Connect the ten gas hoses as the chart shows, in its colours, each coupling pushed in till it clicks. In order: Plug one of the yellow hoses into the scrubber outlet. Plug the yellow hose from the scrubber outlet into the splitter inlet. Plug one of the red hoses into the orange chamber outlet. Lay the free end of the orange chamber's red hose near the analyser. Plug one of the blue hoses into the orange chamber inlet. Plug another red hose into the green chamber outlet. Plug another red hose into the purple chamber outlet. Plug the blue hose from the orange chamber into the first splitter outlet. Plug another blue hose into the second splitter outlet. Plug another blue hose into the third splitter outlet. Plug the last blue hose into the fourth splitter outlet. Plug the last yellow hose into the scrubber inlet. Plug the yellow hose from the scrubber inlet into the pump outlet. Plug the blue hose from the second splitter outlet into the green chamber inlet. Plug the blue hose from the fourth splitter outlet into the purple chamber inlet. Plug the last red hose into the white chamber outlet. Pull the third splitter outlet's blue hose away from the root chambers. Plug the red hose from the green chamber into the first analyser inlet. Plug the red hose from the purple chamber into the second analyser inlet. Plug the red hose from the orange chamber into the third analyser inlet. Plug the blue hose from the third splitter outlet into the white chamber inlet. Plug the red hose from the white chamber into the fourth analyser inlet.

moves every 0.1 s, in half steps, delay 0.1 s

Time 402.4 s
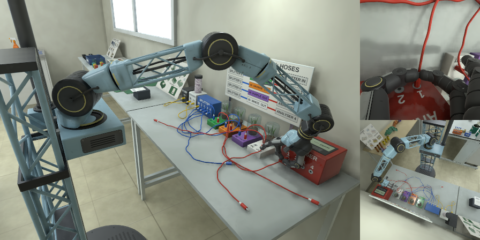C525 R619655461482592535448461576000t500486659i530594676m500508661r470595676e533531440

R502498501
R500498500t500509493i500508497m500487490r500506497
Rt500499497i500516491m500501496r500513494
Rt500493500i500522487m500511499r500520489
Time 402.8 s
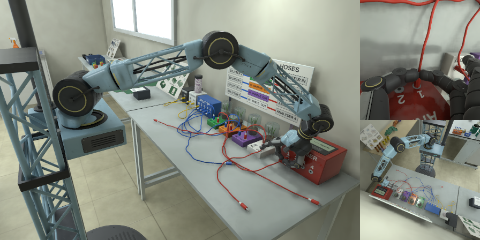C525 R618655461482592535447461576000t500485659i530602673m500508660r470601673e533530440

Rt500492500i500519487m500513500r500524484
R502498501t500492500i500513490r500519485
Rt500494500i500509493m500505501r500514488
R500500500t500499499m500501500r500506495
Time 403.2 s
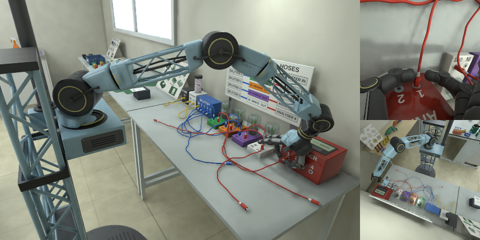C525 R619655461482592535448461576020t500477658i530622659m500520660r470626656e533530440

Rt500501500r500499500
Rr500498502
hold
hold
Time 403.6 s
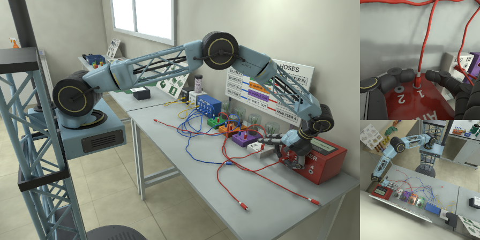C525 R619655461482592535448461576019t500478658i530625657m500520660r470626656e533530440

R499478491
R497456480
R489436468497506501500
R478430463495514502500e473430498
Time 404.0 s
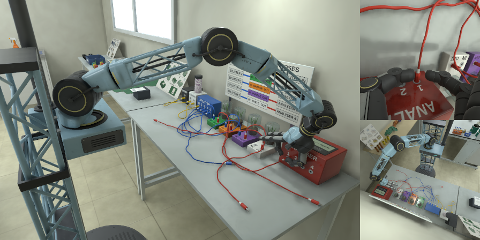C525 R618647457482592534449461577019t500478658i530625657m500520660r470625657e531524438

R459428462492526503500e460406514
R440430461490538504500e448390522
R430430459488546504500t500498500m500502500e438386531
R426430455486552503500e430390530
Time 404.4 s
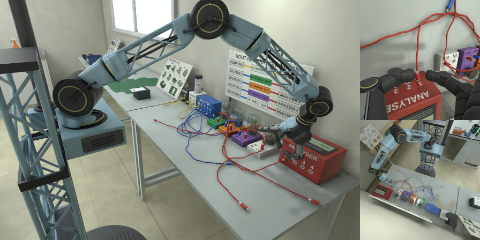C525 R607633448489594532472466590019t500478658i530625657m500520660r470625657e520502442

R419434450486554503500m500501500e423394525
R413442439488558504500e422402516
R409456426490562504500e425414510
R409474416490566504500
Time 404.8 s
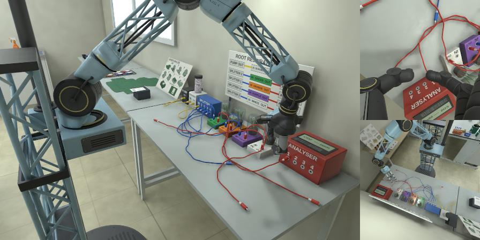C525 R589621435501597526514474596022t500476658i530625657m500522660r470625657e503480445

R410488412490566504500
R414496409490566504500
R416506410490566503500e461466506
R419524413490564503500
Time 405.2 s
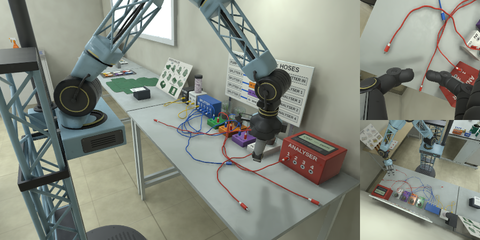C525 R571619416510598517559480579022t500476658i530625657m500522660r470625657e492470444

R430550427487562506500
R455586452486556507500
R477614476484548508500
R491626494480538507500e577584559
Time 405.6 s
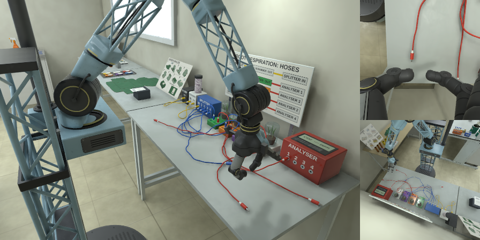C525 R560636405510599504587489549022t500476658i530625657m500521660r470625657e498475448

R499616502481528505500e572586562
R502588505488514502500e553564530
R503558503
R500528500
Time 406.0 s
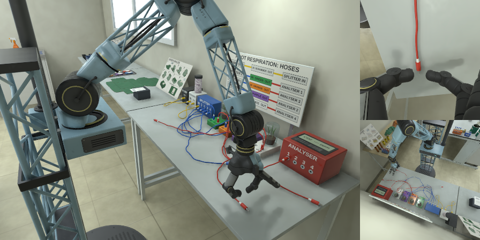C525 R559655404508600494593495537022t500476658i530625657m500521660r470625657e510489454

hold
R501502503
hold
hold
